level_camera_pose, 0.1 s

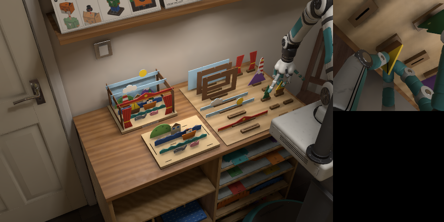R 579 1126 1489, 0 100 0, -43 0 90, 9, tips 0 -12 147, 110 -36 131, 7 10 147, -8 11 147, -113 -36 129. Base. Camera 1213, -2 66 75, 100 3 0
R645781622500600500457500590009t500500500i500500500m500500500r500500500l500500500 B500500500

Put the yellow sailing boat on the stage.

R645784622500600500457500590000t500506500i503499497m496494500r504496500l500499500
